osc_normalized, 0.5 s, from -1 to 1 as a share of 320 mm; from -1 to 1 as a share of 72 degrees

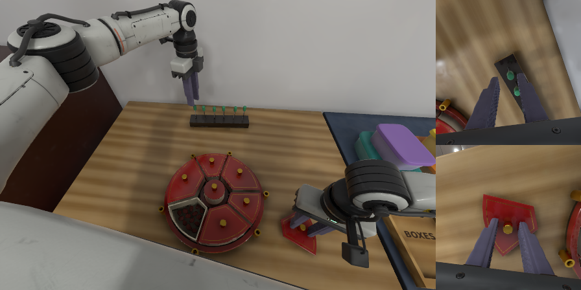R 300 -174 790, 0 0 -100, 21 98 0, 34. L 632 241 886, 0 0 -100, 99 -13 0, 30. Base. Head 14 52. Camera 143 19 1273, 60 15 -78, 25 -97 0

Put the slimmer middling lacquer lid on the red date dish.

[0.000, 0.000, -0.005, 0.000, 0.000, 0.000, 0.89, 0.000, 0.000, 0.000, 0.000, 0.000, 0.000, 0.53, 0.000, 0.000, 0.000, 0.000, 0.000]
